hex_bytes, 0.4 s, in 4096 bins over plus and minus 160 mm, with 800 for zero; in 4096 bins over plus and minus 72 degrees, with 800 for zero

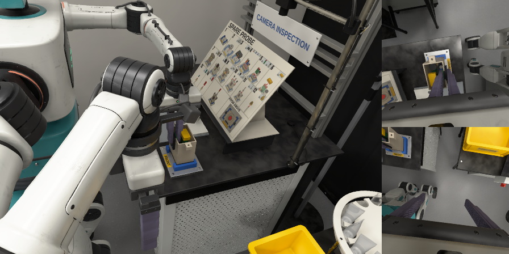R -53 429 283, 0 100 0, 36 0 -93, 128. L -1 544 614, 0 100 0, -94 0 -34, 12. Base. Camera 653, 6 63 78, 100 -9 0

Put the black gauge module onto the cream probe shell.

8008008008008008000007FF8007F1800800800C99800800800
